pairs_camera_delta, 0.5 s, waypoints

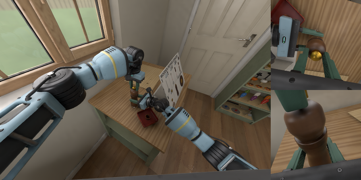R -11 57 644, -77 -13 62, 58 -56 59, 46. L -7 -15 571, -1 72 69, -84 -38 38, 33. Base. Camera 567, 0 -72 -69

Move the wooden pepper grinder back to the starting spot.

R: position x=+0 y=+0 z=+0 rotation rx=-0.1 ry=+0.1 rz=+0.0 grip=-10 | L: position x=+0 y=-2 z=+0 rotation rx=+0.0 ry=-33.2 rz=-31.8 | base forward=+0 left=+0 turn_left=+0.0
